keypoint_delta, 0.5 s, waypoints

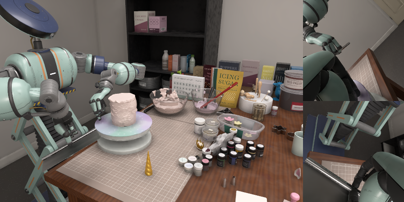R -283 434 694, 37 91 -17, -37 31 88, 0, tips 19 38 106, 19 57 107, 6 45 63, -10 43 56. L -238 447 945, 16 93 -34, 44 25 87, 0, tips 21 -44 81, 17 -46 124, 6 -43 75, -10 -40 67. Camera 553, 0 36 93, 100 1 0

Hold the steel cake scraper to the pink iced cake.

R500500500t501513493i502485489m500500500r500500500 L498503497501501499501501499t501500500i499499500m500500501r500500500
